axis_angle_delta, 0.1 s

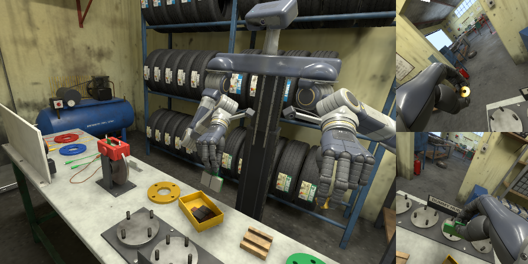R 494 15 1063, 29 27 -92, 96 -11 27, 0, tips 15 39 124, 24 53 125, 6 53 125, -11 42 56, -22 42 51. L 604 293 1152, 44 6 -90, -89 -12 -44, 19, tips 15 -30 124, 23 -64 125, 6 -63 125, -10 -43 56, -22 -42 51. Base. Camera 995 251 1379, -80 -49 -34, -53 84 5

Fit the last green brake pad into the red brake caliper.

right position: -0.1 -0.2 0.1; rotation: 0.63 -0.73 -0.28 0.1; thumb: 0.1 1.3 -0.4; index: -0.1 -0.6 -0.3; middle: 0.0 -0.7 -0.3; ring: 0.0 0.0 0.0; little: 0.1 -0.1 0.1
left position: -0.1 -0.2 0.1; rotation: 0.93 -0.14 0.33 0.2; gripper: 0.4; thumb: 0.2 -1.4 -0.4; index: -0.1 0.9 -0.3; middle: 0.0 0.5 -0.2; ring: 0.0 0.0 0.0; little: 0.0 0.0 0.0
base: -1.4 -3.8 0.0
